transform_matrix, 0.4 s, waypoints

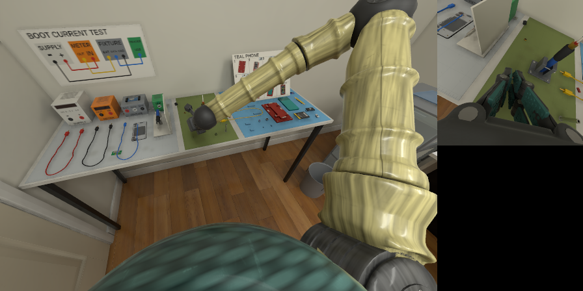R 718 -83 890, 71 14 -69, 19 -98 0, 6. Base. Camera 126 -25 1372, 65 -21 -73, -31 -95 0
matrix: 0.675 0.192 0.712 0.718 0.129 -0.981 0.143 -0.083 0.727 -0.005 -0.687 0.890; gripper: 0.006
base: 0.000 0.000 0.000

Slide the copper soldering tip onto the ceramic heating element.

matrix: 0.687 0.102 0.719 0.791 0.068 -0.995 0.076 -0.140 0.723 -0.003 -0.691 0.979; gripper: 0.000
